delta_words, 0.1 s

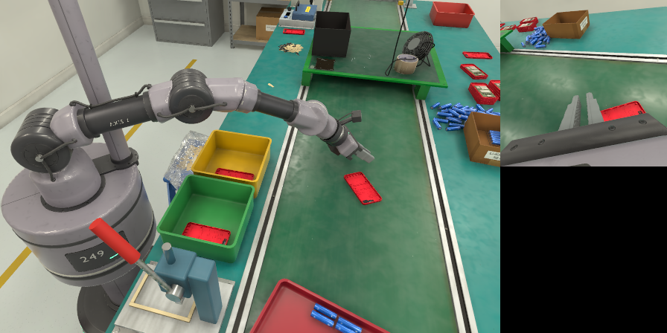R 350 662 749, 75 65 15, 20 0 -98, 14. Camera 736, -1 68 73, 100 1 0

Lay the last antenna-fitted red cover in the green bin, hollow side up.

R right 0 tipaway 0
